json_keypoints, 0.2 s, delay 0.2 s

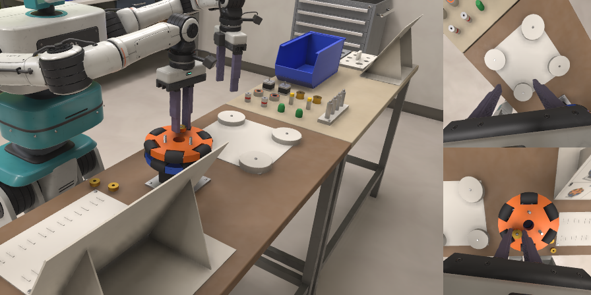R 433 84 1020, 0 0 -100, -22 -97 0, 26. L 409 373 1052, 0 0 -100, 83 -56 0, 87. Base. Camera 1008 -764 1520, -41 78 -48, 87 49 6
{"right": {"points": [433.3, 84.2, 1139.8, 438.0, 107.0, 1019.9, 427.6, 62.0, 1019.8]}, "left": {"points": [409.3, 373.3, 1172.3, 453.7, 343.4, 1052.4, 364.8, 403.0, 1052.3]}, "base": [0.0, 0.0, 0.000]}

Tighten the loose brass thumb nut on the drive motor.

{"right": {"points": [432.9, 84.9, 1140.0, 447.9, 92.4, 1020.0, 417.5, 76.7, 1020.1]}, "left": {"points": [409.3, 373.5, 1172.3, 453.7, 343.5, 1052.3, 364.8, 403.1, 1052.3]}, "base": [0.1, -0.1, 0.000]}
